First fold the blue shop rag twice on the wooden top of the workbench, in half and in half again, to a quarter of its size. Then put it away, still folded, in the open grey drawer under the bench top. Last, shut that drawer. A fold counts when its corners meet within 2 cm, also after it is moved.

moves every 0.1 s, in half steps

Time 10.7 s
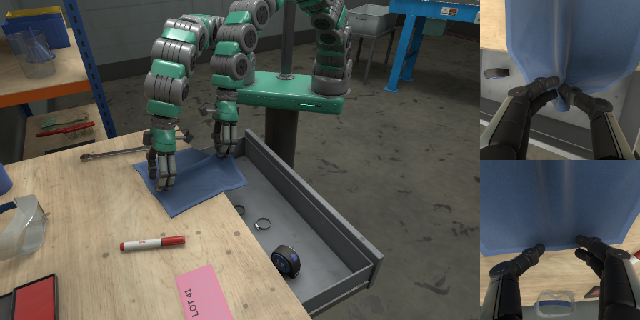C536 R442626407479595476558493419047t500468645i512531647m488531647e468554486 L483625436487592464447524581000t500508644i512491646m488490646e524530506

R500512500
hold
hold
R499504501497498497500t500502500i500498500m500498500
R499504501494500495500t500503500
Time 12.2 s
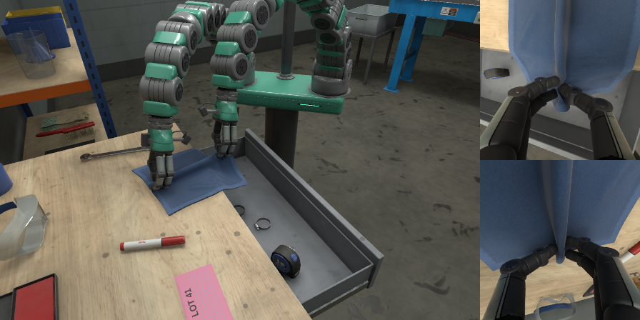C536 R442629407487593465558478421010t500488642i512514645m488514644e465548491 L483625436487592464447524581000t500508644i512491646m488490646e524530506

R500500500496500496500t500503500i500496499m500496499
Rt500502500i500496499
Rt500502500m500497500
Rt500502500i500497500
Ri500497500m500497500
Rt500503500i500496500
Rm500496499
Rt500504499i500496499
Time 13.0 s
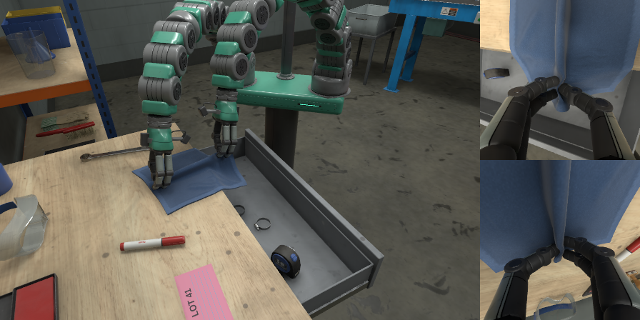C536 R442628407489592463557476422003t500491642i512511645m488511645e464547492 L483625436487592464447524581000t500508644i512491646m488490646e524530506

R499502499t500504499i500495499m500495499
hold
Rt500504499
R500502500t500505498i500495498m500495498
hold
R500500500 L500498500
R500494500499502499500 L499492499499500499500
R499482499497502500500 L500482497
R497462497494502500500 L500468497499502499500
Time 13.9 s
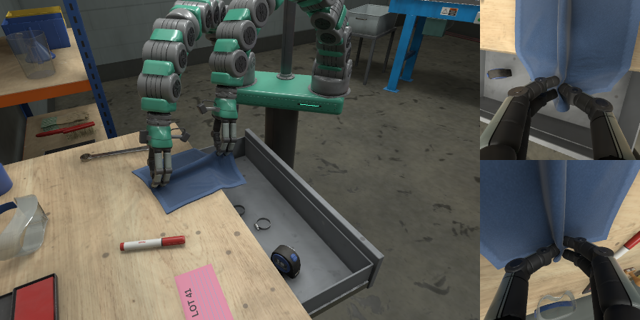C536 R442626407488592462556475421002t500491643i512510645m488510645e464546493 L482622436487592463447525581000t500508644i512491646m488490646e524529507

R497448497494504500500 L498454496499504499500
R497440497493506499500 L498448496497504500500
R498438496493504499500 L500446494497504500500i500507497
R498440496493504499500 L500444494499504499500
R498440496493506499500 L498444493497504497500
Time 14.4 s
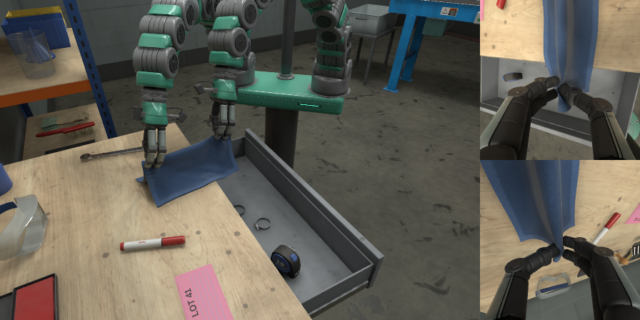C536 R441609406487589456553469421002t500491643i512510645m488510645e465537497 L482608434487592462451527583000t500507644i512491646m488490646e527523509

R495440493493506499500 L497448489
R491444486492506500500 L493452478497504497500
R480458474489506501500 L488466460497506497500
R472472462487508499500 L480474439496506499500
R468482455487510499500 L478484429496506499500
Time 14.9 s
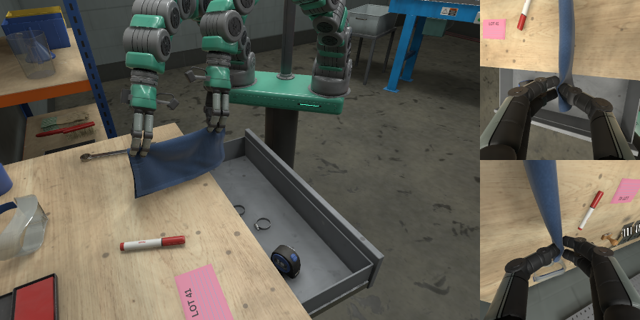C536 R437598400485585450548462421002t500491643i512510645m488510645e463536497 L479597425487591460454530584000t500507644i512491646m488490646e527523502

R469486454487508499500 L476488430496506499500
R476490467490506499500 L483490450496506499500
R486496482494504500500 L491494471
R495500493
R499498499497500500500
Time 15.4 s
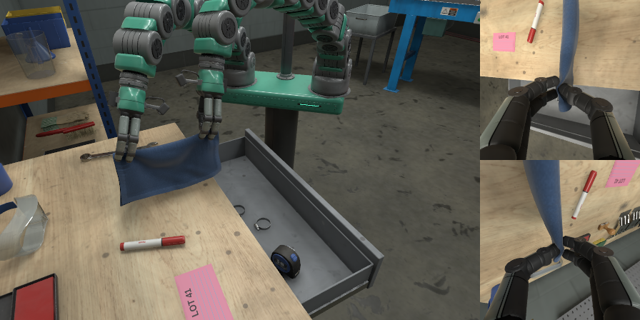C536 R432595393483582445544456421002t500491643i512510645m488510645e460543492 L476595414486590458458533585000t500507644i512491646m488490646e526530492

R500498500
hold
hold
hold
L499500499
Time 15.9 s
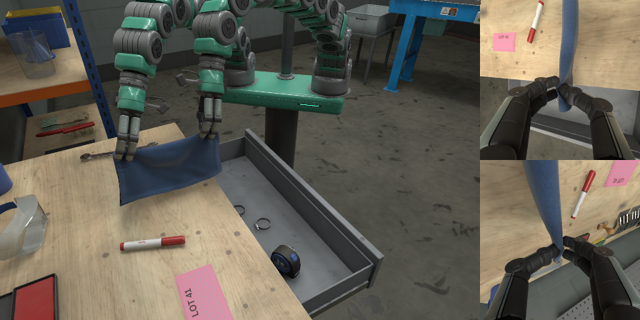C536 R432595393483581444544456422002t500491643i512510645m488510645e460542493 L476595414486590458458533584000t500507644i512491646m488490646e526530492

hold
hold
hold
hold
hold
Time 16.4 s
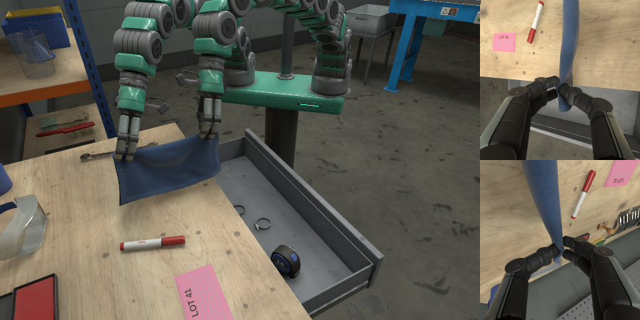C536 R432595393483581444544456422002t500491643i512510645m488510645e460542493 L475595414486590458458533584000t500507644i512491646m488490646e526530492

hold
hold
hold
hold
hold
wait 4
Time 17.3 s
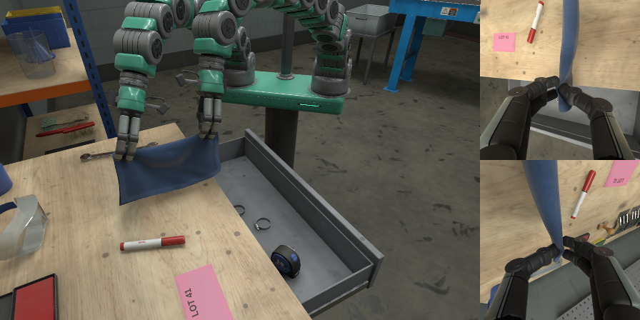C536 R432595393483581444544456422002t500491643i512510645m488510645e460542493 L475595414486590458458533584000t500507644i512491646m488490646e526530492

R497506506 L496506507497500497500
R492514515498500496500 L492516517494500497500
R485530529497500492500 L485530532488500495500
R478542545495498488500 L478542545484500491500
R475546552494498486500 L476546554481500491500
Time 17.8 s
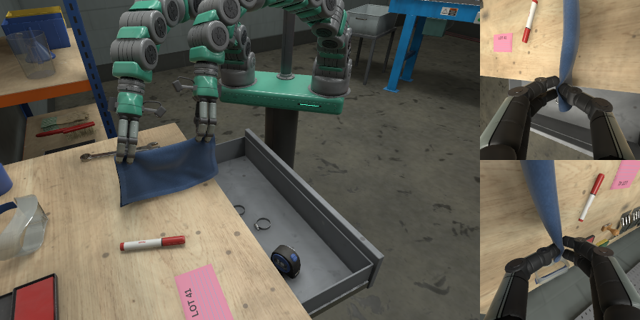C536 R429601399488581442542452423002t500492642i512510645m488510645e457537499 L472601420490587451459541581000t500507643i512491646m488490646e521530501

R473552554494500486500 L476552557481500491500
R476548554494500486500 L478552555481500491500
R476548554495498488500 L476546554481500491500
R475544552495498490500 L477544552484500494500
R472536550494500492500 L473538551489500498500
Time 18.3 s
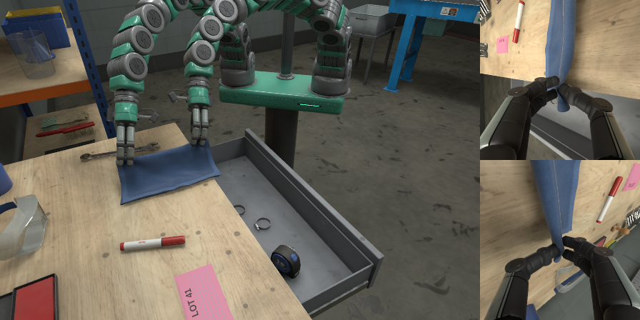C536 R422615414498577437536441427001t500492642i512510645m488510645e445535511 L465615436496577436463559572000t500507643i512491646m488490646e509537522

R476534548497500492500 L474534550493500499500
R477530544495500493500 L480532546493500499500
R483524533497500495500 L486522533494500500500
R493514520t500504499 L490514520497500500500
R496504507 L495504509
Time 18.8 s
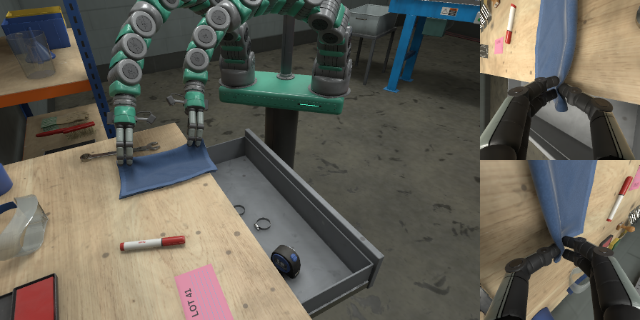C536 R418622423502575434533438429001t500492642i512510645m488510645e436538520 L461622445496573432463562569000t500507643i512491646m488490646e504544533

R499500501 L497500503m500508497
Ri500495498m500494498
hold
Ri500494498
Rt500505498
R500500500499500499500t500504499i500495498m500495498 L500500500499500499500t500495498i500506498m500507497
R499498501t500500501i500498499m500498499 L499498501t500499500i500502499m500503499
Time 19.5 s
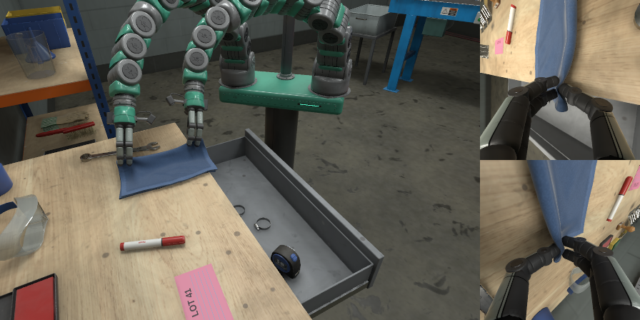C536 R417622423502575434533437429001t500492643i512510646m488510646e436538520 L461622445496573432463562569000t500507643i512491646m488490646e504544533

R497496503t500494503i500504501m500503501 L497498503t500507502i500496501m500496500
R497496503t500492502i500505501m500505501 L499498504t500509502i500494501m500495500
R497498506t500490502i500508501m500508501 L497498506t500510502i500493501m500494500
R496498507m500505501 L496496507t500507501i500494500m500494500
R495498509t500496500m500504500 L496496507i500496500
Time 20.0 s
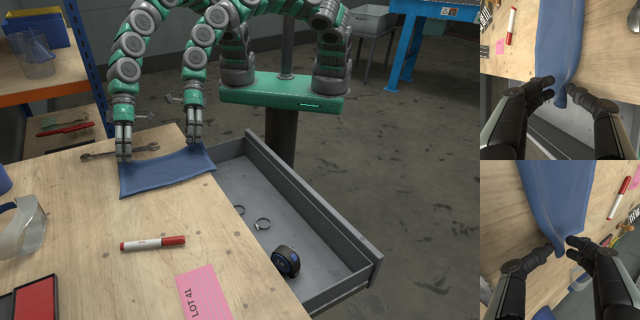C536 R417621425502575434533437429018t500482646i512517647m488517647e435537522 L460621446496573432463563569016t500517646i512484647m488484646e504544535

R496498510t500497500i500503500m500503500 L496498510t500504500i500496500m500496500
R495498512t500496500i500504500m500505500 L495498512t500504500i500495500m500496500
R492498515t500496500i500504500 L494496513t500504500i500495500m500496500
R494492513t500497500i500504500m500504500 L498492511t500503500
R496484507 L503484508500500503500m500498500
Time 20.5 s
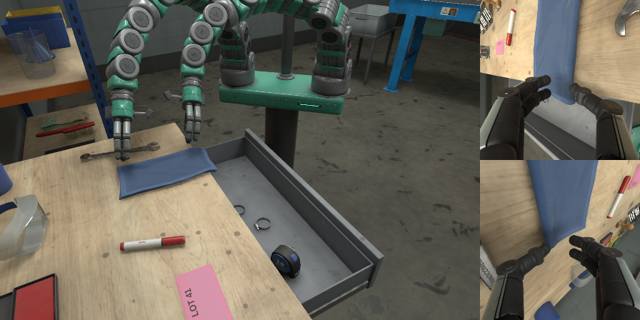C536 R415619428502575434533437429028t500477646i512522647m488522647e434536525 L459620450496573432464563569027t500523646i512478647m488479646e503543537

R499484504 L514468505502500504500i500500499
L527448506502498504500i500501500
R506488503502498504500t500498500i500502500m500502500 L548452497503498508500t500497499i500502500m500501500
R515470508504494514500 L574476480505498515500t500494498i500504499m500504499
R537462512507484531500t500497500i500502500m500502500 L597498464507498519500t500499500i500501500m500501500
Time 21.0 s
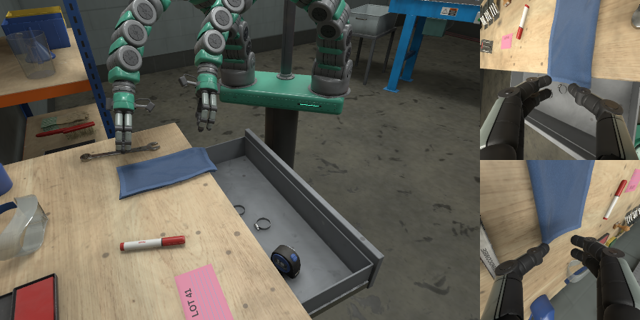C536 R417613430498576435540441430033t500475646i512525647m488525647e437531526 L472610448490574434457556570023t500520645i512480646m488480646e511531540

R563472514511474548500 L611516454508498521500t500497499i500502499m500502499
R579482514516466560500t500498500i500502500m500502500 L616524451510498522500t500500501i500501501m500501501
R589494518519464566500 L618526450510498522500i500501500m500500501
R593496516522464565500t500498500i500502500m500502500 L618528453508498521500t500497499i500503499m500503499
R600500517526462564500 L618530455508496521500t500497500i500504500m500504500
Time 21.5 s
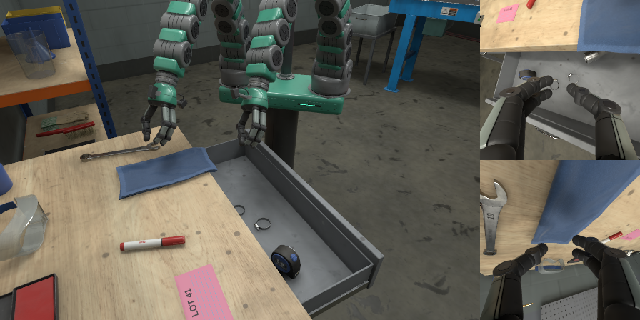C536 R440610434473578444583489445039t500472646i512527647m488527647e473521523 L504617435475576440445540574019t500518645i512482646m488481646e538521520

R606506517530462562500t500498500i500502500m500502500 L618528458507496519500t500496500m500505500
R606508517533464562500 L621526461508498518500i500503501
R603512514534464560500t500498500i500502500m500502500 L623526462508498518500t500501500i500500501m500501500
R598520513539466559500 L621524461508498518500t500497499i500503499m500503499
R590530511540468557500t500498500i500502500m500502500 L620526462508498515500t500499501i500503500m500502500
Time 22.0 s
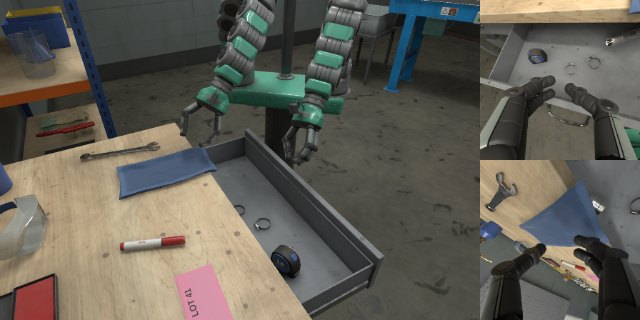C536 R466614439446571454584552482043t500469646i512529647m488529647e517531523 L536624424463575446438524575012t500515645i512486646m488486646e581524499

R580538510541470556500 L623528462508498515500t500499500i500502499m500501500
R561548509542472552500t500498500i500502500m500502500 L614530463508498518500t500497499i500504499m500503499
R540558506541476545500 L600538463507498517500t500496500i500503500m500503500
R521554503533482535500e526556475 L576552463506500514500t500498500i500501500m500501500
R507538501522490523500e512534478 L545568468508500510500t500500501i500500501m500500501
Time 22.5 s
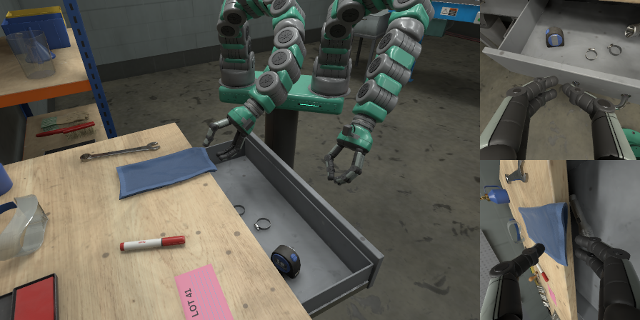C536 R478625441429559462556580520047t500467646i512531647m488531647e536550521 L561634415453573450435510576006t500512645i512489646m488488646e621544492

R506522500512494511500e505520488 L526576465505498507500t500496501i500504501m500504501
R500506500504498504500e501508496 L514584467505498507500i500504500e504586471
L511582467505498507500t500495500i500506500m500505500e491576471
L510578468503498505500t500498499i500502499m500502499e481562467
L507566474502498504500t500495498i500504499m500504498e480546469
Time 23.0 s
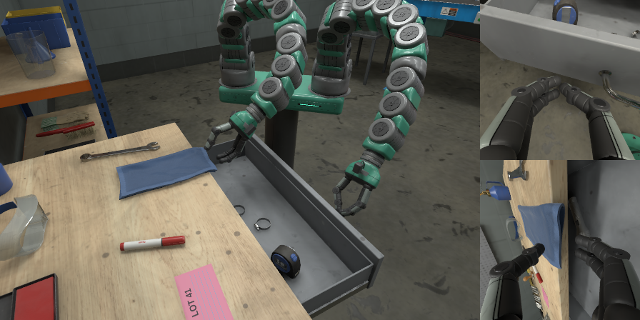C536 R478628441427557463551582526047t500467646i512531647m488531647e537553519 L567656406448571453434501575000t500507646i512494647m488493647e623567484

L505540480500498503500t500492496i500506497m500507497e484526475
R500500500 L502522489t500490496i500508497m500508497
L500508497500500500500t500494497i500505498m500505498
Lt500500501i500501500m500500501
Lt500500501
Lt500499500m500501500
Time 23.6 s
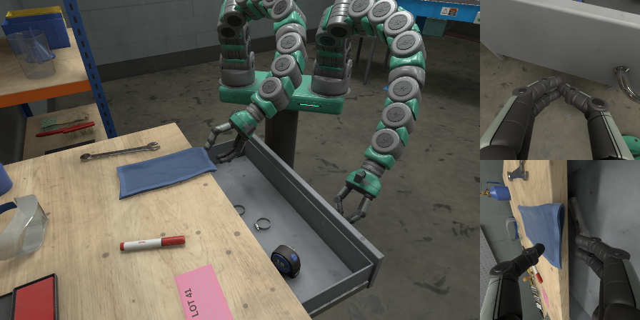C536 R478628441427557463551582526047t500467646i512531647m488531647e537553519 L567662404447571453434500575000t500505645i512496646m488495646e621571481

R497502497t500501500i500499500 Lt500498499
R491506492 Li500502499m500502499
R482510487t500503499i500498499m500498499
R474512484t500506499i500495499m500495499
R469510486t500501500i500499500m500499500
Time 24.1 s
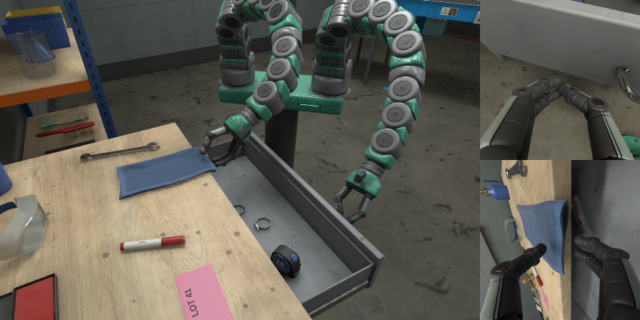C536 R474630438427557464551582526040t500471645i512528646m488529646e534554516 L567662404447571453434500575000t500505645i512496646m488495646e621571481

R472508489t500504500i500497500m500497500
R478504491t500501500
R487502494i500499500m500499500
R494500497t500504499i500496499m500496499
R500496500t500504500i500496500m500496500
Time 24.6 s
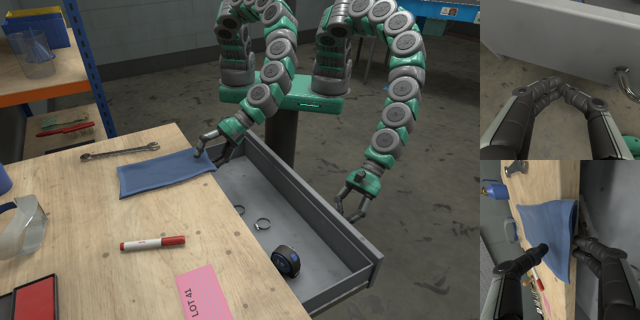C536 R470631436427557464551582526035t500474645i512525646m488526646e530555514 L567662404447571453434500575000t500505645i512496646m488495646e621571481

R501492501t500504500i500496500m500496500
R503492503t500503501i500496501m500496501
R503492503t500504500i500496500m500496500
R503494500t500504500i500495500m500495500
R503494500t500505500i500495500m500495500
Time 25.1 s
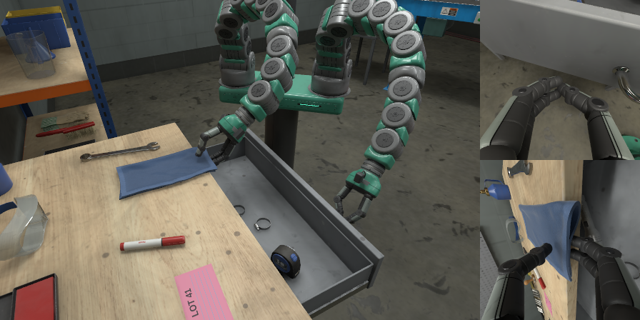C536 R470629437427557463551582526023t500480645i512519646m488520646e530554514 L567662404447571453434500575000t500505645i512496646m488495646e621571481

Rt500504500i500495500m500495500
R500498500t500504500i500495500m500495500
R500498500t500504500i500495500m500495500
Rt500504500i500495500m500495500
Rt500501500i500499500m500499500
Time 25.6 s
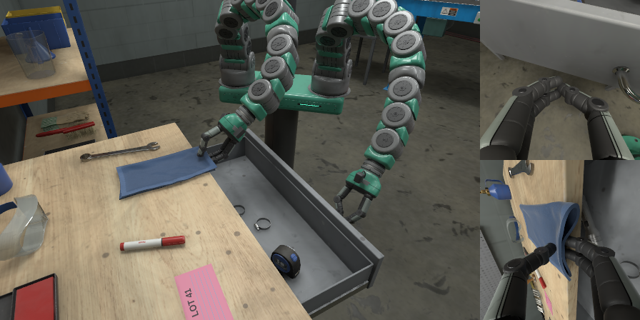C536 R470628437427557463551582526011t500486645i512513647m488513647e530553515 L567662404447571453434500575000t500505645i512496646m488495646e621571481

Rt500504499i500497499m500497499
Rt500508497i500494498m500494498
Rt500510496i500492497m500492497
Rt500508497
Rt500507497i500494498m500494498
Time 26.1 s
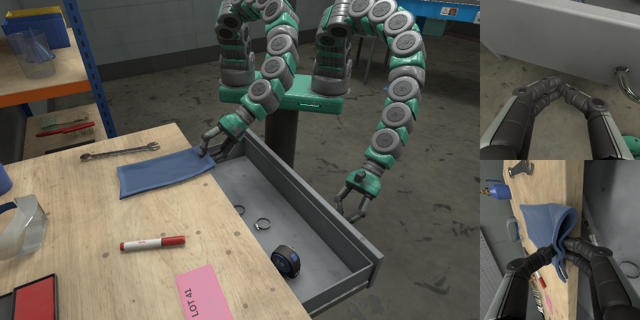C536 R470628437427557463551582526001t500491644i512509645m488509645e530553515 L567662404447571453434500575000t500505645i512496646m488495646e621571481

hold
hold
R499492499501500496500
R494480497504500493500t500507497
R487462494508500485500
R480448490511500475500
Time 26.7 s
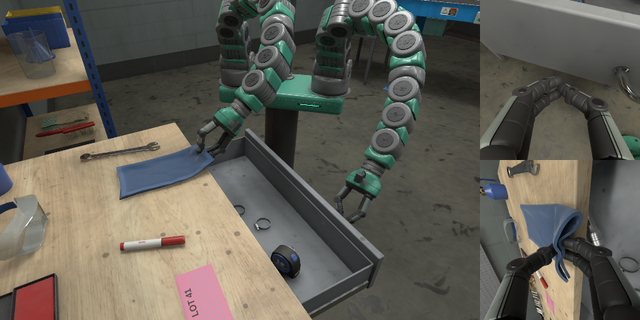C536 R469622436432565466558576529001t500491644i512509645m488509645e526546513 L567662404447571453434500575000t500505645i512496646m488495646e621571481

R472440486515500471500
R461438481517502469500
R451444477515502468500
R442452472514502467500
R436464469515502468500
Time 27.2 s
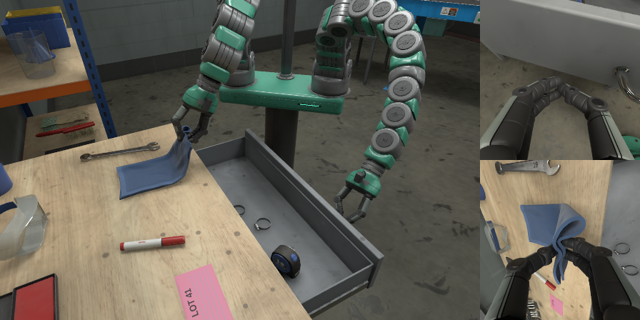C536 R457608430455587479578549538001t500491644i512509646m488509646e498528506 L567662404447571453434500575000t500505645i512496646m488495646e621571481

R430474470515502471500
R430488470510502477500
R432500468508502483500
R436512469506502487500
R436520472504502490500
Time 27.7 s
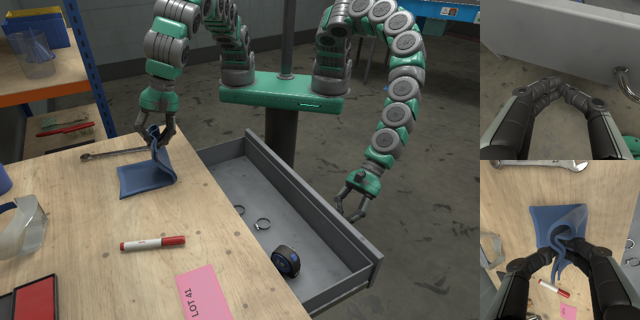C536 R438607422473596488587530540000t500492643i512509646m488509646e474537493 L567662404447571453434500575000t500505645i512496646m488495646e621571481

R443530473501502493500
R449534476498502496500
R456536480496502499500
R461536481
R471526487497500500500
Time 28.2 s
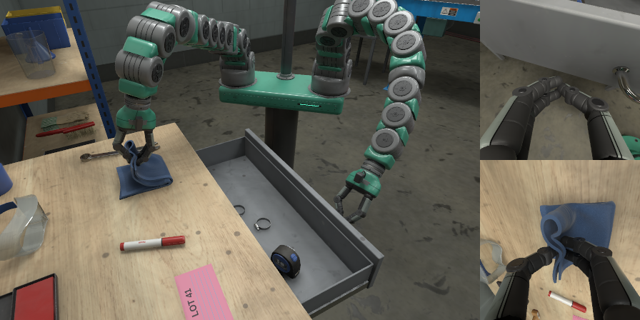C536 R426616417476596487588527538000t500492643i512509646m488509646e462553486 L567662404447571453434500575000t500505645i512496646m488495646e621571481

R483516492
R491508495497500500500
hold
hold
hold
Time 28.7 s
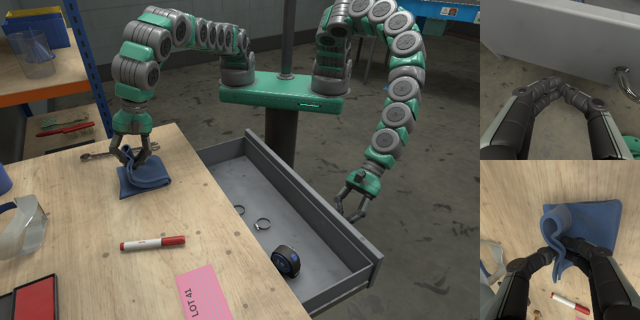C536 R424617416476596486588528538000t500492643i512509646m488509646e461554485 L567662404447571453434500575000t500505645i512496646m488495646e621571481

hold
R496508499499500499500
R488516495497500497500
R483526492494500497500
R481530491493500496500
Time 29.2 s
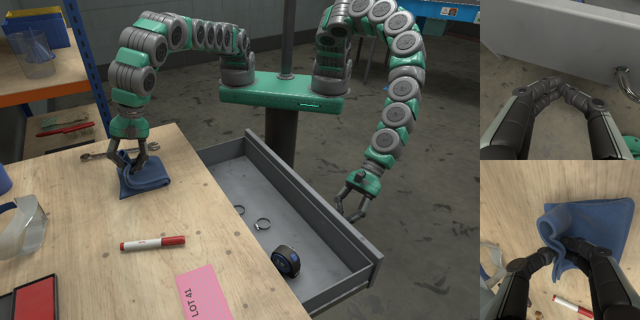C536 R421622414477596483589528537000t500492643i512509646m488509646e458555486 L567662404447571453434500575000t500505645i512496646m488495646e621571481

R485524492493500496500
R488516495494500497500
R494506495t500503499i500496499m500496499
R496500496t500497501i500501500m500501500
R497498497t500492502i500506501m500505501
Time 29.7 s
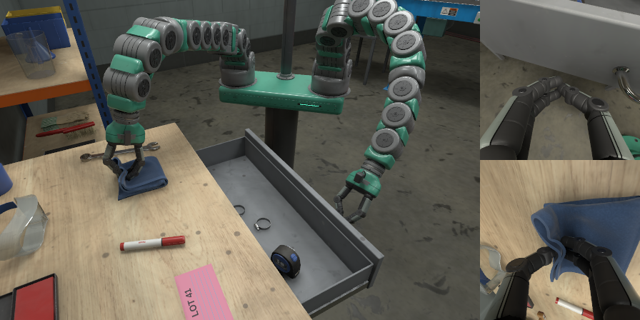C536 R419624413479596480589527536003t500490644i512510646m488510646e455556486 L567662404447571453434500575000t500505645i512496646m488495646e621571481

R494498497t500494502i500505501
R494496497t500491501i500510500m500508500
R497496497t500497500i500506500m500503500
R500496500t500494500i500511500m500506500
R501494501t500498500i500504500m500503500
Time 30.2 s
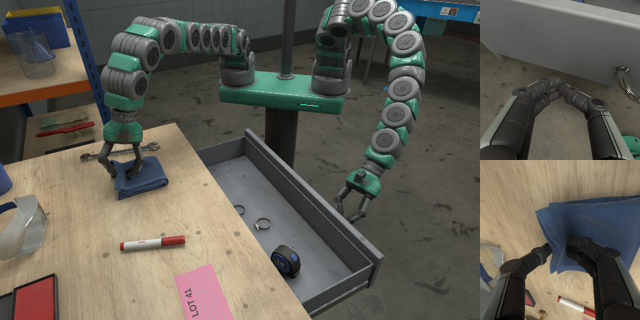C536 R418623413479596479589527536022t500481645i512520646m488518647e455557486 L567662404447571453434500575000t500505645i512496646m488495646e621571481

R503490503t500496500i500504500m500505500
R507488504t500497500
R512480508498500496500t500496500i500502500m500504500
R515474508494498489500t500497500
R512472508486496477500t500496500i500503500m500504500
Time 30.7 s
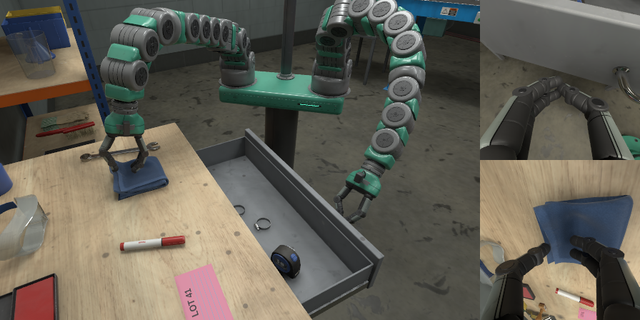C536 R421618414485596476590523536031t500476645i512523646m488523647e455552489 L567662404447571453434500575000t500505645i512496646m488495646e621571481

R507476507481494464500
R503484508478494456500t500496500i500504500m500503500
R503484505473494455500m500503500
R503484505473492455500t500497500i500503500m500503500
R504488504478492459500i500503500m500503500
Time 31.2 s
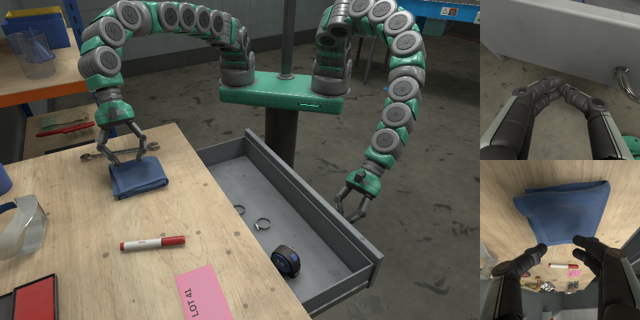C536 R424613415524587456592495540040t500471645i512528646m488528647e438547501 L567662404447571453434500575000t500505645i512496646m488495646e621571481

R501490501483496471500i500502500
R501494501489498482500t500499500
R501496501495498490500
R500498500
hold
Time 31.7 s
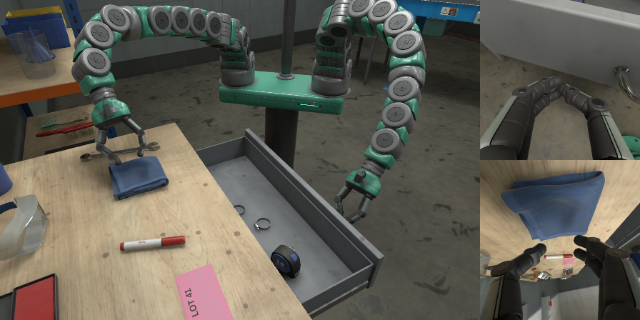C536 R424612415535580451590487542042t500470645i512529646m488529647e431550504 L567662404447571453434500575000t500505645i512496646m488495646e621571481

hold
R500502500504510496500
R500502500511524491500
R501500499522544482500
R503500497531564471500
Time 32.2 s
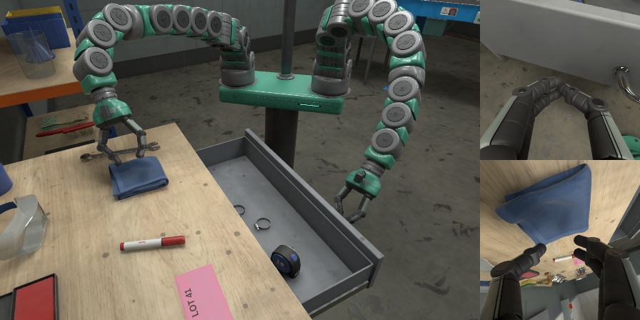C536 R424612415531582453595473516043t500470645i512529646m488529647e433549504 L567662404447571453434500575000t500505645i512496646m488495646e621571481

R503502500534576468500
R503502500535582467500
R501500499534584466500
R501502499532586467500
R504502498531588471500e529506483
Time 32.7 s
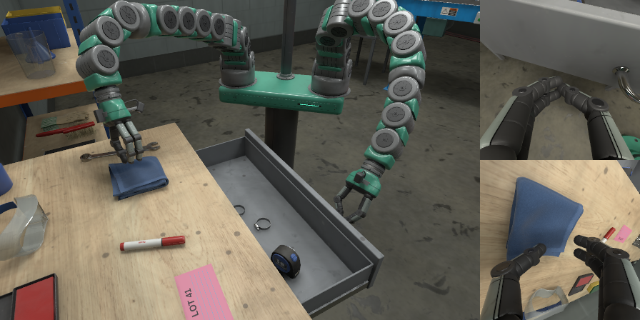C536 R424613415524588458570454444043t500470645i512529646m488529647e438549500 L567662404447571453434500575000t500505645i512496646m488495646e621571481

R503500497528588472500e531510480
R501500499527588473500
R504504498527590473500
R503504497523592475500
R503502497520592478500
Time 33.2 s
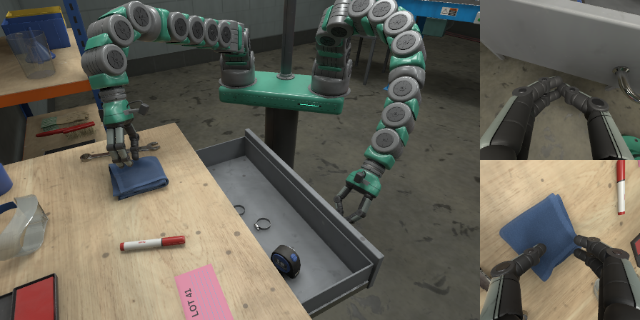C536 R425613415513593465482468407043t500470645i512529646m488529647e445553495 L567662404447571453434500575000t500505645i512496646m488495646e621571481

R501500499520594478500
R503500500517592478500
R504504498515588481500e513506485
R503500497513582485500e504482493
R501500499509562490500e496480496
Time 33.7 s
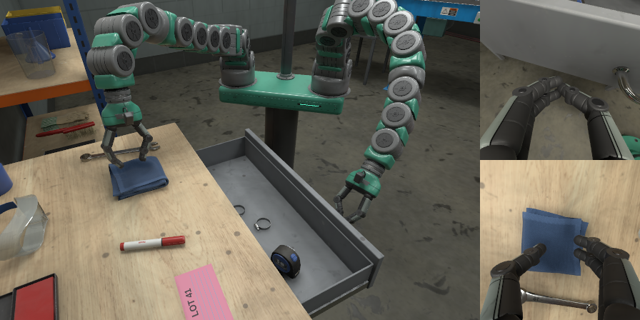C536 R425614414504596472419487443043t500470645i512529646m488529647e449555490 L567662404447571453434500575000t500505645i512496646m488495646e621571481

R500500500505538494500e493490499
R500502500501520496500
R500502500500506497500
hold
R500502500
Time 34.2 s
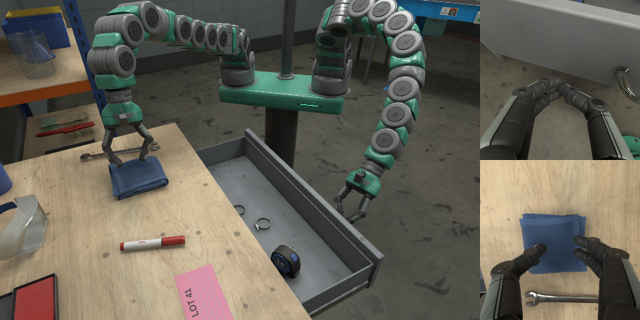C536 R425613414503596474409491459043t500470645i512529646m488529647e448554490 L567662404447571453434500575000t500505645i512496646m488495646e621571481

hold
R500510500503500500500
R499522499
R500536500504500498500
R500542500504500498500
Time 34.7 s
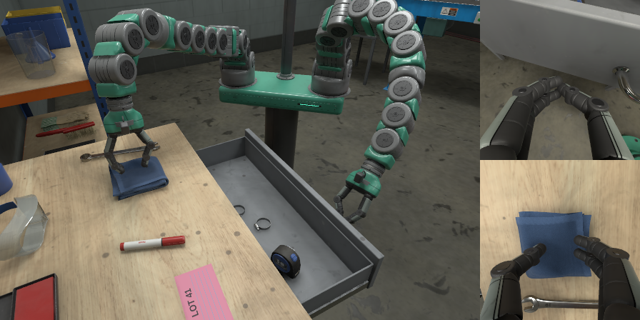C536 R426618414503597476409493459043t500470645i512529646m488529647e448557489 L567662404447571453434500575000t500505645i512496646m488495646e621571481

R500540500
R500526500
R500516500500500500500
R500510500
R500506500
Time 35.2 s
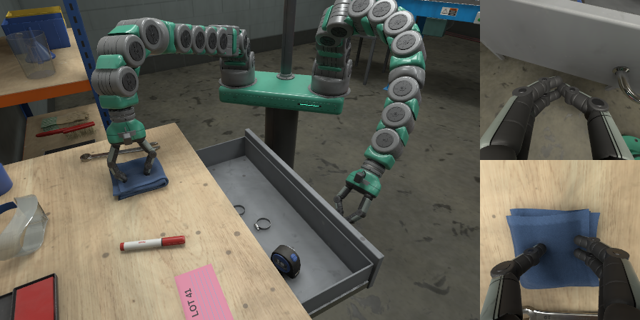C536 R426625414504597477409494459042t500470645i512529646m488529647e448559488 L567662404447571453434500575000t500505645i512496646m488495646e621571481

Rt500502500i500498500m500498500
R500504500499500501500
R500504500497500506500t500507498i500495499m500495499
R500504500496500510500t500511497i500492498m500491498
R501504501496500510500t500511497i500492498m500491498
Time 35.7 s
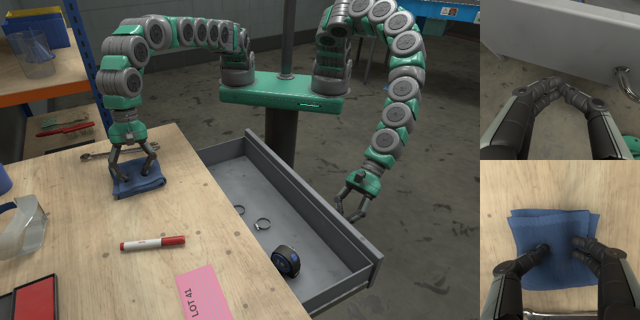C536 R426626414499597475410488459029t500478643i512523645m488524646e450555490 L567662404447571453434500575000t500505645i512496646m488495646e621571481

R503502500496500507500t500508498i500493499m500492498
R501502501497500506500t500506499i500495499m500494499
R500502500497500506500t500505500i500496500m500495500
R500502500497500506500i500496500m500495500
R503502500497500506500t500504500i500496500m500495500
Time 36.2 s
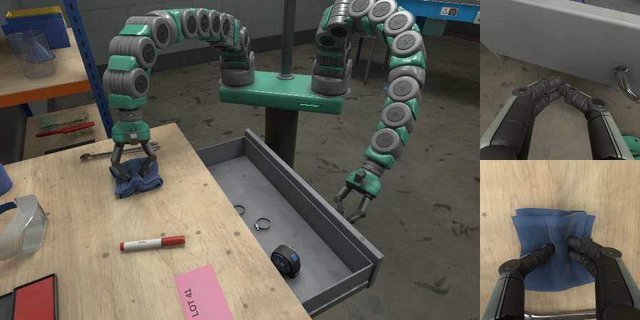C536 R426626414494596473410483459017t500484643i512518645m488518645e452550492 L567662404447571453434500575000t500505645i512496646m488495646e621571481

R503500500496500507500t500505499i500495499m500494499
Rt500505499i500495499m500494499
R500502500t500505498i500495499m500494498
R499502499499500501500t500505498m500494498
hold
